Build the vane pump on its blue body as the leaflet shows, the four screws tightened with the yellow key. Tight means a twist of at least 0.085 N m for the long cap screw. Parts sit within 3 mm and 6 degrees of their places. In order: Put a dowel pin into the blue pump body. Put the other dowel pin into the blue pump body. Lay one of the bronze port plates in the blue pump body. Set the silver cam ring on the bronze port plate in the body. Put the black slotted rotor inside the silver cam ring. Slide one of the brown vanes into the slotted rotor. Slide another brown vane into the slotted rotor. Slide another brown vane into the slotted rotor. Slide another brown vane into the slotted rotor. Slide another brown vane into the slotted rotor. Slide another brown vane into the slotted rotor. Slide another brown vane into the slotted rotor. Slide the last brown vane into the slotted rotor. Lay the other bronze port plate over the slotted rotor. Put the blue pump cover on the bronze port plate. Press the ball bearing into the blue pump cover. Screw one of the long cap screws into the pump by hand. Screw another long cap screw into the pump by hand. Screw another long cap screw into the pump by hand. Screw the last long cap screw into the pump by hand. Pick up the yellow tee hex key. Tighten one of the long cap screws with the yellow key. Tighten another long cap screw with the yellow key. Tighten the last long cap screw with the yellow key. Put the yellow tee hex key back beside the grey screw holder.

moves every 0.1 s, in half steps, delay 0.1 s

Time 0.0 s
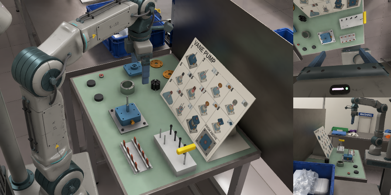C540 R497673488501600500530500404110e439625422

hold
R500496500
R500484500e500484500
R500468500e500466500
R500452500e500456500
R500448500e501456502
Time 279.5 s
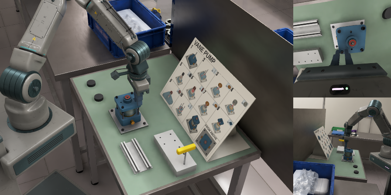C540 R495734519501600500462500592016e429630558

R518452472500480500540
R539460444500462500540
R553476422501446502534
R558492413500436500500
R561498410500432500500
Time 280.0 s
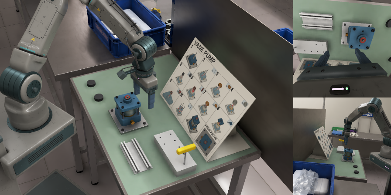C540 R504725507500600500435500576090e438625545

R561500410498432501500
R561500410499432498500e568516435
R562500412499430498500
R561500410500430500500
R561502410500432500500
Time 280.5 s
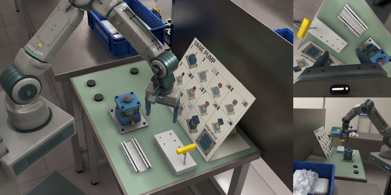C540 R518725485500600500404500530090e453628531

R560504412500434500500
R556502419501436497500
R545504430501446497500
R535506445499458498500
R524506465500474500500
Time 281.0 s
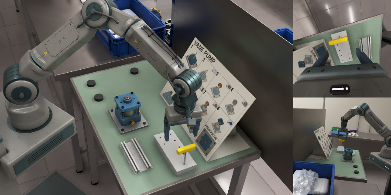C540 R534726462500600500405500469090e468637508

R515508480500486500500
R509508490500494500500
R503506497499496498500
R500504500
hold
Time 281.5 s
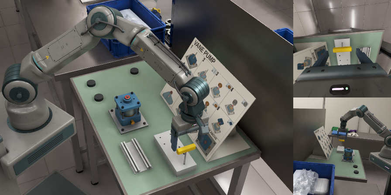C540 R537727458500600500409500458090e470639506

hold
R500518500498502501500
R500534500
R500540500
R500532500
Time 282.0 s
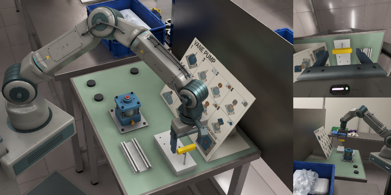C540 R537731458500600499409500459090e471640506

R497520499
hold
R500500500
hold
hold
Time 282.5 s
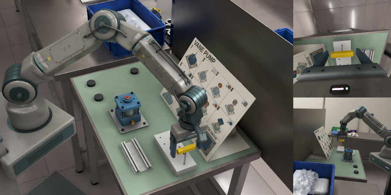C540 R537736458500600499409500459090e472642506

hold
R500500500500500500460
R500500500500500500460
R500500500500500500460
R500500500500500500490
R500486500500500500490
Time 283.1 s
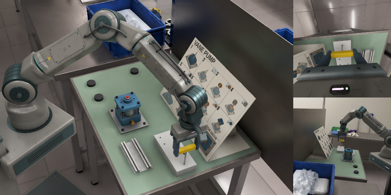C540 R537736458500600499409500459069e472642506

R500462500500500500490
R498432501500484500500
R498406501500456500500e472462495
R495392504500428500500
R491390515500406500500
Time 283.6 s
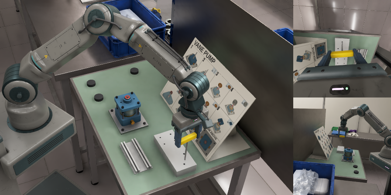C540 R537717458500600499424500434069e466634505

R478404534500394500500
R459428562501392502500
R448456584501392502500
R441478594501390502500
R440492597500390500500
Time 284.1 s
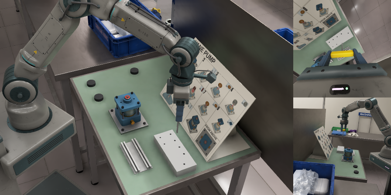C540 R528700472501600499503499400069e452620505

R438498597500390500500
R438500597501390502500
R438500597501392502500
R440500597502392499500
R438498597502390499500
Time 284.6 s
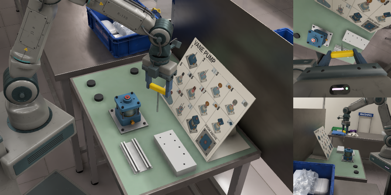C540 R510700501501600500591499458069e428607507

R438498597501390502500
R440500597500392500500
R443502593500396500500
R446500585500404500500
R456502570500420500500
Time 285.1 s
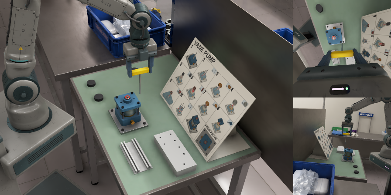C540 R495700523501600500590499544069e418604507

R468504551501442502500
R478508534501464502500
R487510521500480500500
R492510512500490500500
R496508506
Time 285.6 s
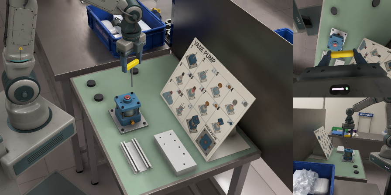C540 R488702534501600500565500576069e414603508

R501506502
hold
R500500500
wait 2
R500514500
R501528497500502500500
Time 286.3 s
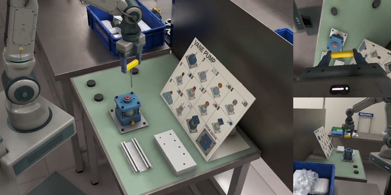C540 R488703535501600500565500576069e415603508

R501532497
R502524499502502499500
R500518500
R500514500
R500508500
